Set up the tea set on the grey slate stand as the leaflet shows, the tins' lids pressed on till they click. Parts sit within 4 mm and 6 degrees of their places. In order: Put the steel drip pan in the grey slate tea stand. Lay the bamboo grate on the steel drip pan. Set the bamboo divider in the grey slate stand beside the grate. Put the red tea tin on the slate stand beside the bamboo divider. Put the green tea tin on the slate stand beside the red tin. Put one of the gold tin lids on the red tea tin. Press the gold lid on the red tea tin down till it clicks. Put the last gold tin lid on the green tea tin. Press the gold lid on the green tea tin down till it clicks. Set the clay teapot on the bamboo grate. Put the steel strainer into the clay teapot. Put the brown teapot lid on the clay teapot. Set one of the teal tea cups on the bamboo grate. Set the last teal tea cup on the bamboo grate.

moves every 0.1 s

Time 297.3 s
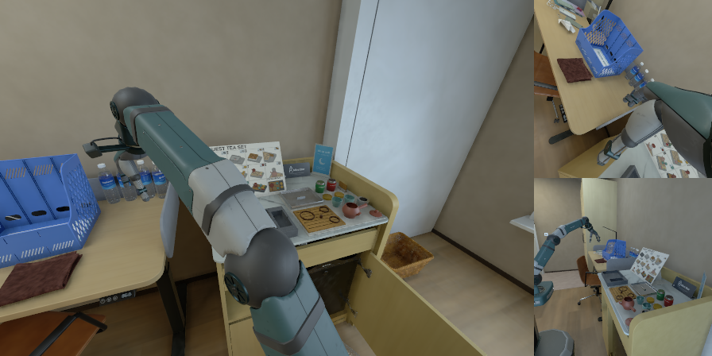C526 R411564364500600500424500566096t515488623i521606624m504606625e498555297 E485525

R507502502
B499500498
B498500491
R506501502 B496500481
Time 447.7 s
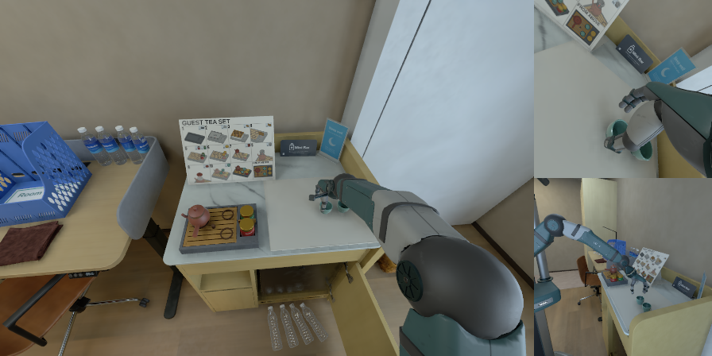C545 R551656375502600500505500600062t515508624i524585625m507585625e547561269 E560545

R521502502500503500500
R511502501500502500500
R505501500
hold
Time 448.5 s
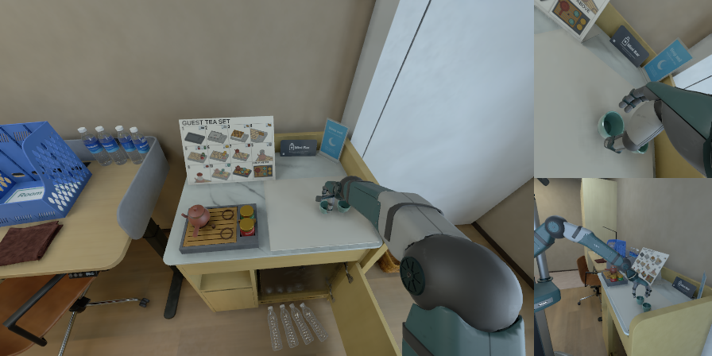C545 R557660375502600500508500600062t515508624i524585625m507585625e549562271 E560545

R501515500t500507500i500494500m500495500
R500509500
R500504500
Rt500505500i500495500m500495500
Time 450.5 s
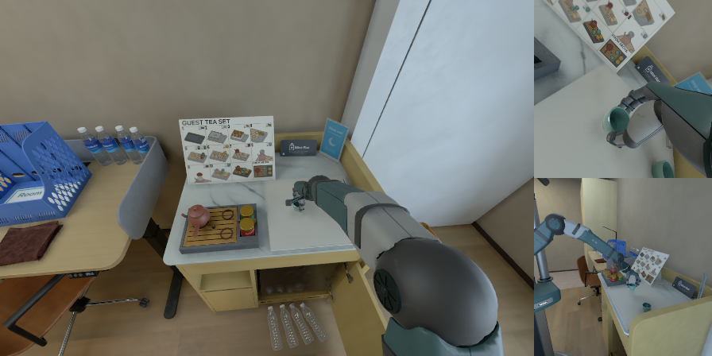C545 R525655372502600500489500599044t515517624i524576625m507576625e538559267 E560545

R442483494500490500500
R443483494500491500500
R443484494500491501500
R442484494500491500500
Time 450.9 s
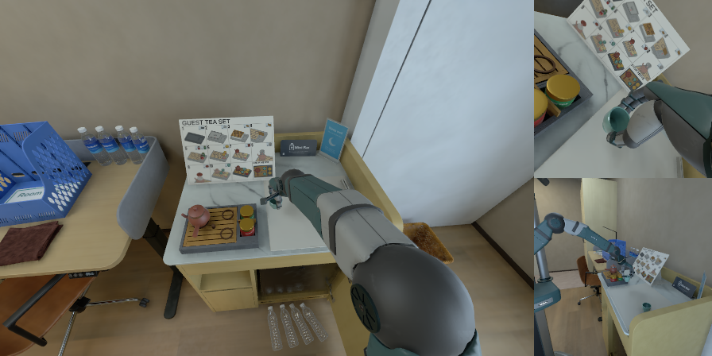C545 R502648370502600501475500597044t515517624i524576625m507576625e530558265 E560545

R442484493500490500500
R443485493500491500500
R443487493500491501500
R442490493500491501500
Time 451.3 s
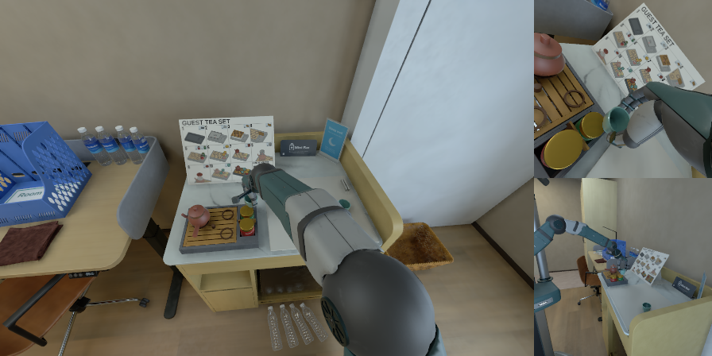C545 R478642368502600501462500593044t515517624i524576625m507576625e522559264 E560545

R443498493500491500500
R448505494500492500500
R460516495500494500500
R473523496500496501500
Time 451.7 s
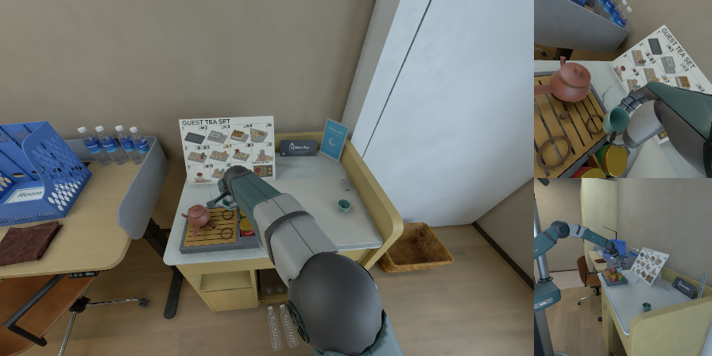C545 R460646366502600501453500588044t515517624i524576625m507576625e514565266 E560545

R485524498
R494519499
R499511499
hold
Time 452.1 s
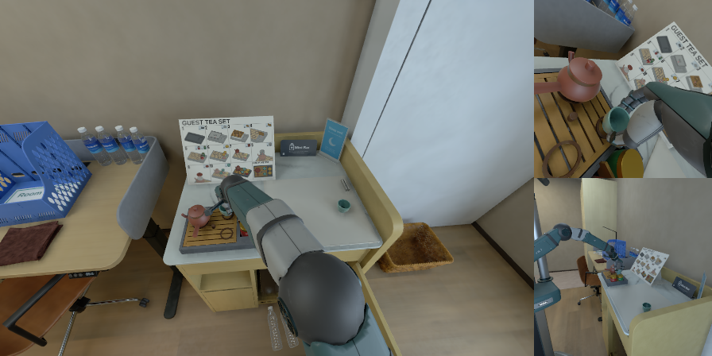C545 R457653365501600501452500588044t515517624i524576625m507576625e511568268 E560545

R500500499
hold
hold
R501500500500501501500
R502500500499502501500
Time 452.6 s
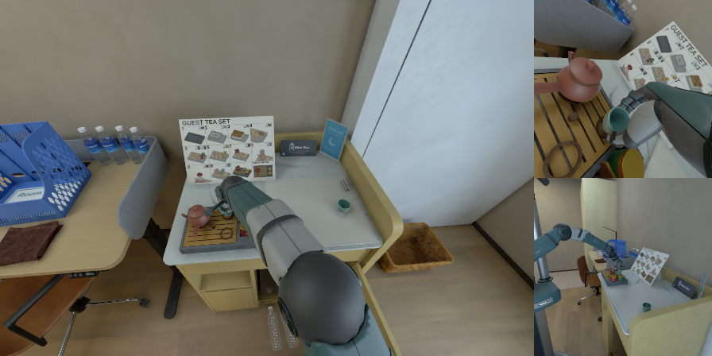C545 R457653365501600501453500588044t515517624i524576625m507576625e511568268 E560545

R501501500
R500502500
R500504499
R501505499
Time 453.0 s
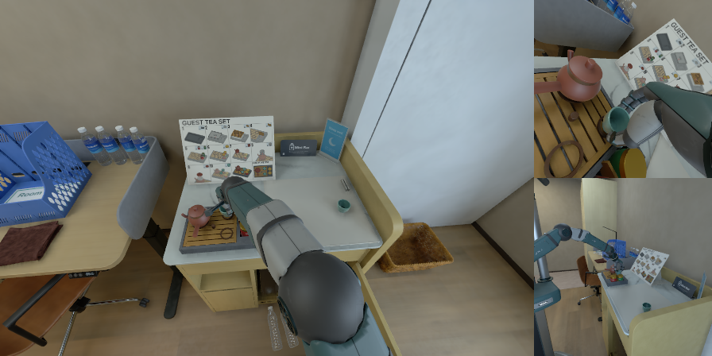C545 R457654365500600500454500589044t515517624i524576625m507576625e511569268 E560545

R501506500
R500506500
R500505500t501510498i499494499m500495499
Rt500504500i500498500m500498500
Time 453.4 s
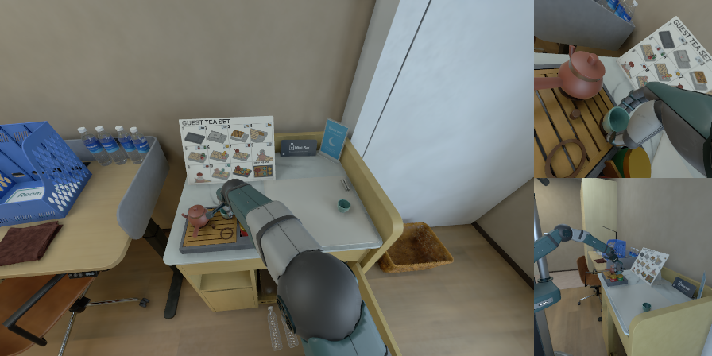C545 R457657365500600500454500589045t515517624i524576625m507576625e511569269 E560545

Rt500499500i500501500m500501500
R500499500t500497500i500504500m500503500
Rt500496500i500505500m500505500
Rt500495500i500506500m500507500
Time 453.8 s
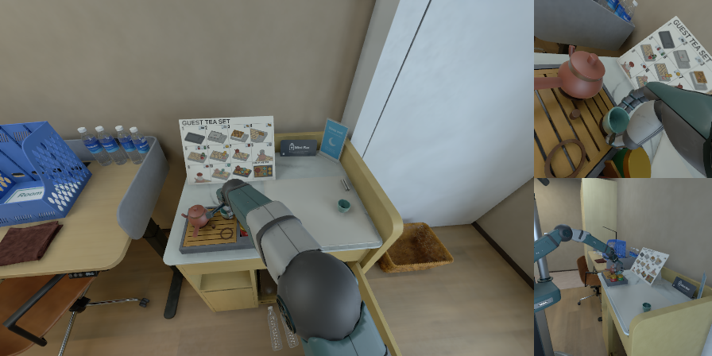C545 R457657365500600500454500589052t515513624i524580625m507579625e511569269 E560545

Ri500504500m500505500
Rt500498500i500502500m500502500
R501498500
R504491500
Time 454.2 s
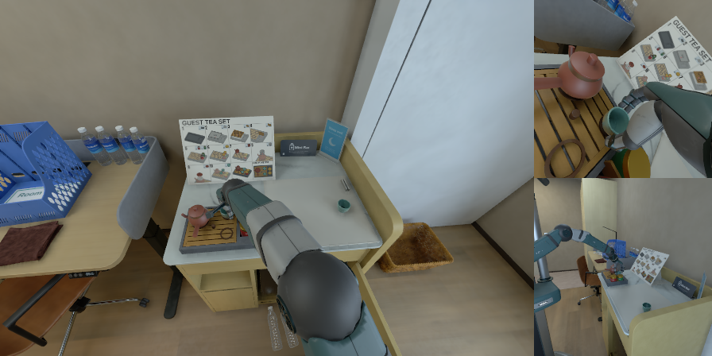C545 R457656365500600500454500589058t515510625i524583625m507583625e511569269 E560545

R509484501500501500500t501498500i500502500m500502500
R522482502500503500500
R536485503500505500500
R547491504500506500500t500499500
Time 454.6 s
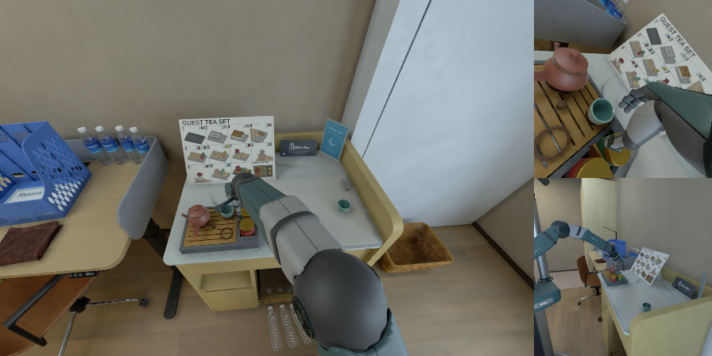C545 R468650366501600500459500591061t515509625i524585625m507585625e515564267 E560545

R552495505501507499500
R553499506500507499500
R554501506500508499500
R555503506500508499500
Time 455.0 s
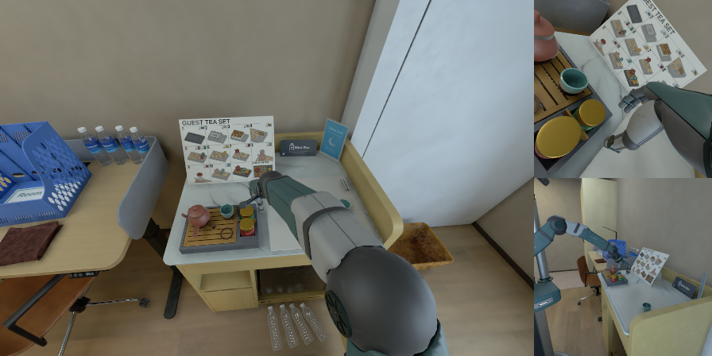C545 R490649368501600501469500595062t515508625i524585625m507585625e524560265 E560545

R555504506500508499500
R555505506500508499500
R555505506500508499500
R556504506500508499500
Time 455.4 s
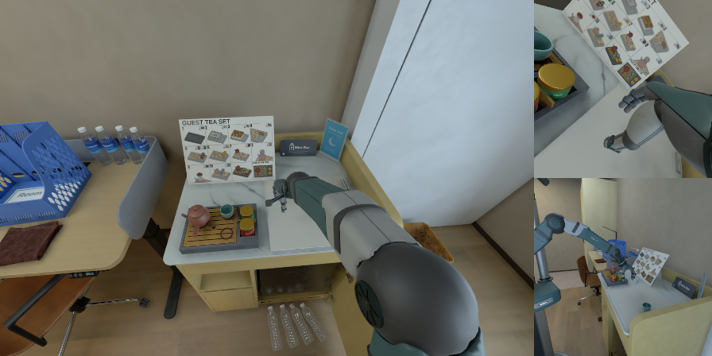C545 R512651371503600501480500598062t515508625i524585625m507585625e532558265 E560545

R556504506500508499500
R555504506500508499500
R555505506500508499500
R555504506501508499500
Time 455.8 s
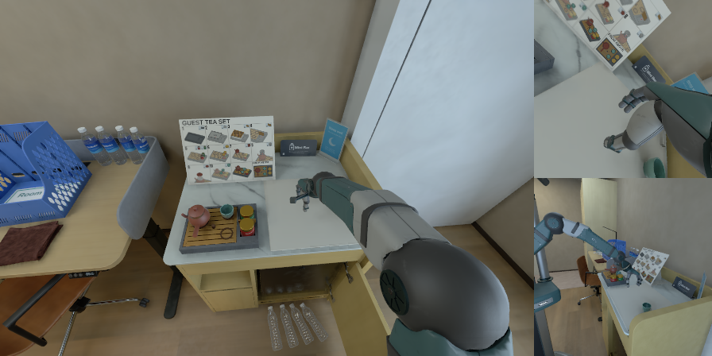C545 R534653373504600500492500600062t515508625i524585625m507585625e540558267 E560545

R556504505500508499500
R556505505500508499500
R555505506500507499500
R552504506500507499500
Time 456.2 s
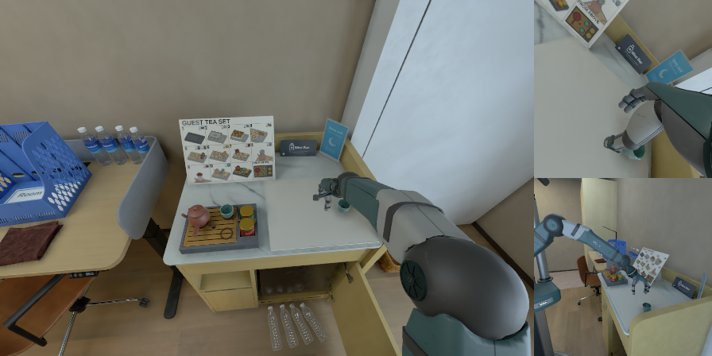C545 R556655375505600500503500600062t515508625i524585625m507585625e548560269 E560545

R548503504500506499500
R542503504500506499500
R535503503500505499500
R527502502500504499500
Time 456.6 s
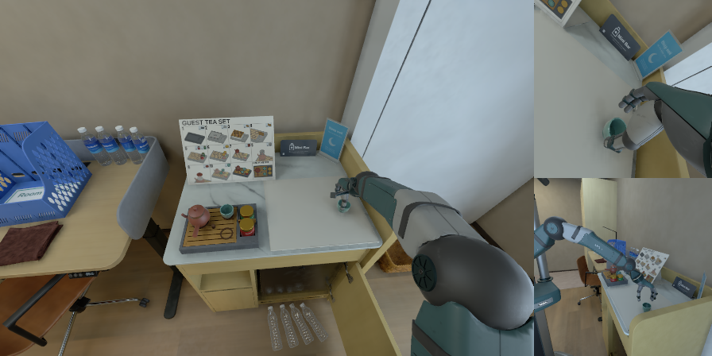C545 R572657377506600499510500599062t515508625i524585625m507585625e554563271 E560545

R520501501
R512500501
hold
hold
hold
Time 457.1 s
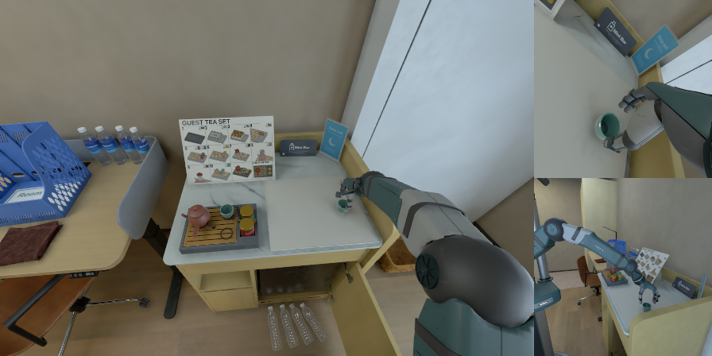C545 R576657377507600499512500599062t515508625i524585625m507585625e556565271 E560545

R500508499
R500516498
R500519499
R500515500t500505500i500495500m500495500
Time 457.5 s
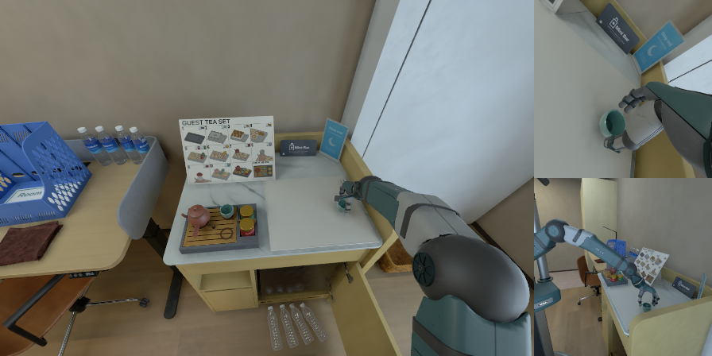C545 R576662377507600499512500599062t515508625i524585625m507585625e557566273 E560545

R500509500
R500504499i500495500
Rt500504500i500495500m500495500
R500500500t500504500i500495500m500495500
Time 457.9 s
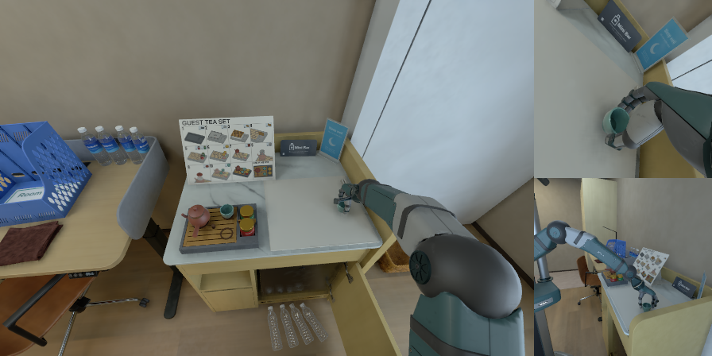C545 R576664377507600499512500599051t515513625i524579625m507579625e557567274 E560545

Rt500504500i500495500m500495500
R500500500t500499500i500495500m500495500
Rt500503500i500499500m500499500
Rt500509499i499498499m499498499
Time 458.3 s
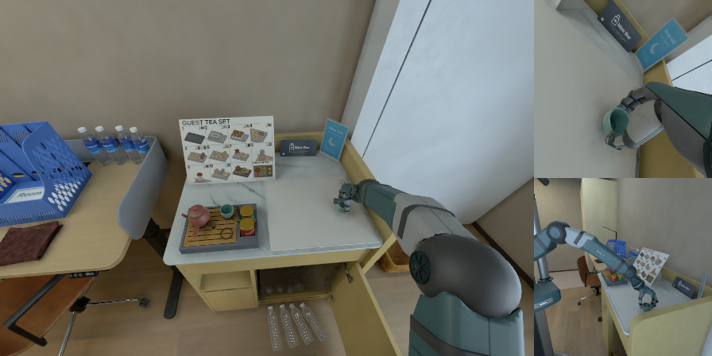C545 R576664377507600499512500599047t515513625i524575626m507575625e557567274 E560545

Rt501515498i499496499m499497499
Ri499495499m500495498
R498499499t501514498i500492499m500493498
R490497497501499500500m500492498
